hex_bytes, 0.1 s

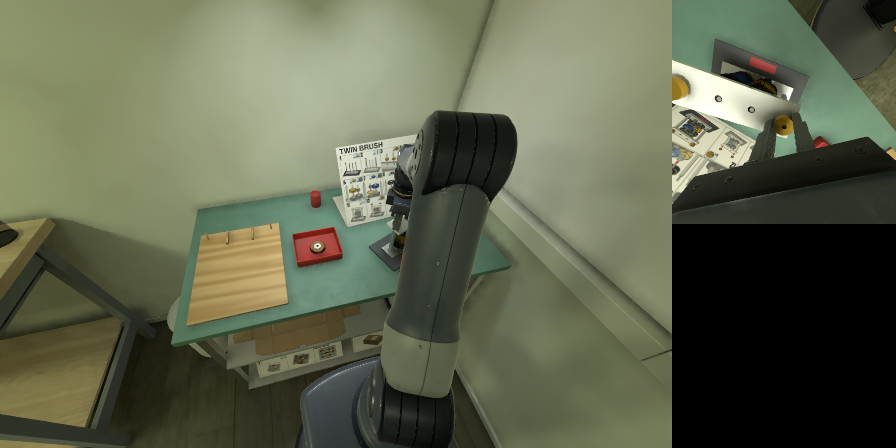R 190 561 547, 0 100 0, -29 0 -96, 25. Base. Head -16 46. Camera 1543, 0 72 69, 100 0 0

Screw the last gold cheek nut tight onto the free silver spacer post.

8008008008027FFAD4D9E800800800800800
